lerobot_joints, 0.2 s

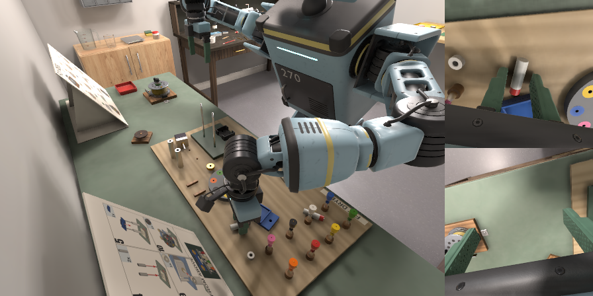R joints 151 70 -95 128 -66 103 -119, 362 -310 231, 0 0 -100, 1 100 0, 110. L joints 120 38 -101 77 94 -81 -160, 605 272 31, 0 0 -100, -31 -95 0, 30. Torso joints 383. Base. Camera 800 510 522, -42 -65 -64, -83 56 -3
{"right_j1.pos": 151.0, "right_j2.pos": 69.8, "right_j3.pos": -94.7, "right_j4.pos": 127.8, "right_j5.pos": -65.5, "right_j6.pos": 103.1, "right_j7.pos": -119.1, "right_grip.pos": 100, "left_j1.pos": 120.5, "left_j2.pos": 38.3, "left_j3.pos": -100.8, "left_j4.pos": 76.8, "left_j5.pos": 93.7, "left_j6.pos": -80.9, "left_j7.pos": -160.0, "left_grip.pos": 27, "t1.pos": 382.6, "forward.pos": 0.0, "left.pos": 0.0, "turn_left.pos": 0.0}

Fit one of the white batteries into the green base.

{"right_j1.pos": 150.9, "right_j2.pos": 69.8, "right_j3.pos": -94.7, "right_j4.pos": 127.8, "right_j5.pos": -65.5, "right_j6.pos": 103.1, "right_j7.pos": -119.1, "right_grip.pos": 100, "left_j1.pos": 120.4, "left_j2.pos": 38.3, "left_j3.pos": -100.8, "left_j4.pos": 76.8, "left_j5.pos": 93.7, "left_j6.pos": -80.9, "left_j7.pos": -160.1, "left_grip.pos": 0, "t1.pos": 382.6, "forward.pos": -0.1, "left.pos": -0.1, "turn_left.pos": 0.0}
